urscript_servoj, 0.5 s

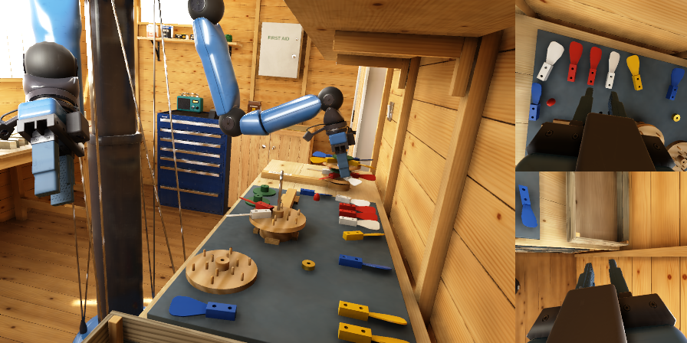R joints 20 -2 129 0 -84 -69, 506 -370 255, 64 -23 -73, 52 -57 64, 30. L joints 25 12 103 2 -96 8, 528 413 164, 31 10 -94, 52 -85 8, 31. Torso joints 836. Base. Camera 1003 -512 432, -64 72 -27, 73 68 8
servoj([0.3492, -0.0316, 2.2523, 0.0002, -1.4712, -1.2019]) # right
rq_move(174) # right
servoj([0.4309, 0.2164, 1.7944, 0.0349, -1.6788, 0.1382]) # left
rq_move(171) # left
set_torso([0.836])
set_base([0.000, 0.000, 0.0000])

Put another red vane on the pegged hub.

servoj([0.3506, -0.0325, 2.2532, 0.0012, -1.4712, -1.2026]) # right
servoj([0.4588, 0.4372, 1.2786, 0.0053, -1.6803, 0.0746]) # left
